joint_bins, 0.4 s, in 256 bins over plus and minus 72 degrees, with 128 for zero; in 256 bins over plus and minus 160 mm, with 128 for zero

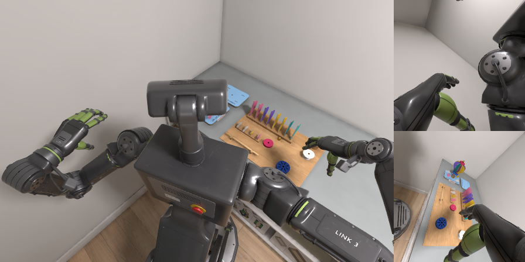R joints 65 121 -55 128 130 -61 -40, 266 -379 231, 2 0 -100, 70 71 1, 96, tips 15 -12 123, 21 106 124, 4 106 125, -13 107 122, -28 104 102. L joints 138 138 -10 130 148 -110 7, 10 343 374, 69 14 -71, -73 17 -66, 96, tips 15 12 123, 21 -106 124, 4 -106 125, -13 -107 122, -28 -104 102. Torso joints 438. Base. Camera -226 -137 879, 56 26 -79, 38 -92 -4

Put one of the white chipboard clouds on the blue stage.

128 128 128 128 128 128 128 255 128 128 128 128 128 128 128 128 128 128 128 128 128 128 128 128 128 128 128 128 128 128 255 128 128 128 128 128 128 128 128 128 128 128 128 128 128 128 128 185 198 149
